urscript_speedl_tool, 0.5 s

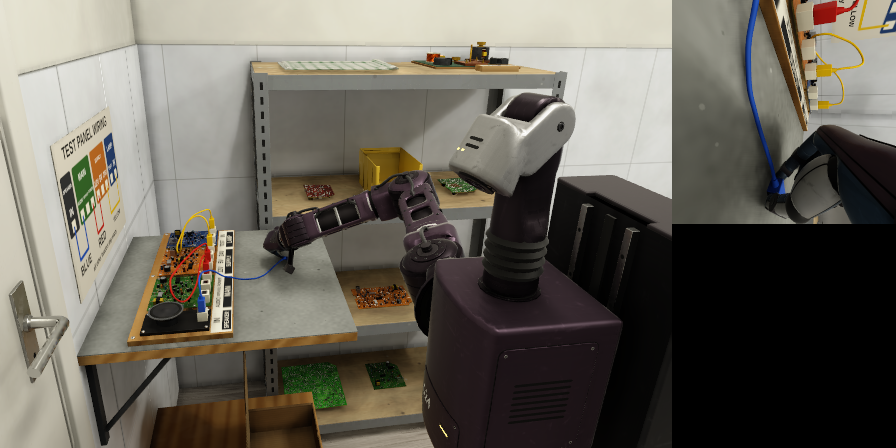R -123 563 1181, 25 73 64, -91 -6 42, 6, tips 11 24 105, 13 48 106, 5 37 60, -8 34 54, -18 33 49. Base. Camera 1434, 1 37 93, 100 -2 0

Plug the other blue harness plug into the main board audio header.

speedl(in_tool([0.000, 0.000, 0.000, 0.00, 0.00, 0.00]), a=5)
rq_move(255)
set_thumb([0.000, 0.003, -0.001])
set_index([0.000, 0.000, 0.000])
set_middle([0.000, 0.000, -0.008])
set_ring([0.000, 0.001, -0.005])
set_little([-0.001, 0.000, -0.005])
set_base([0.000, 0.000, 0.000])
